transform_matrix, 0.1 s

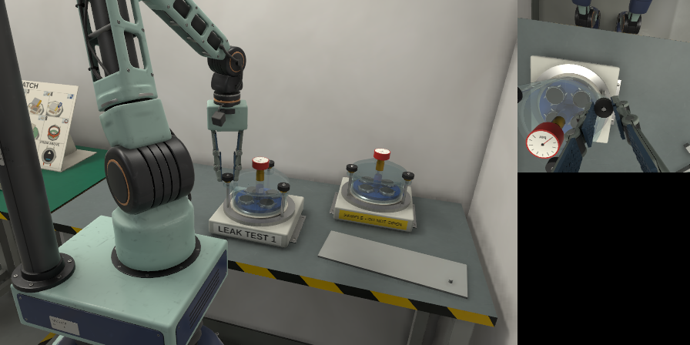R 406 12 1008, 0 0 -100, -38 92 0, 28. Base. Camera -475 -323 1437, 87 25 -41, 29 -96 3
matrix: -0.925 -0.380 0.001 0.406 -0.380 0.925 -0.001 0.012 0.000 -0.001 -1.000 1.008; gripper: 0.028
base: 0.000 0.000 0.000

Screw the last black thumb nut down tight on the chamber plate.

matrix: -0.997 0.072 0.000 0.406 0.072 0.997 -0.001 0.012 0.000 -0.001 -1.000 1.007; gripper: 0.018
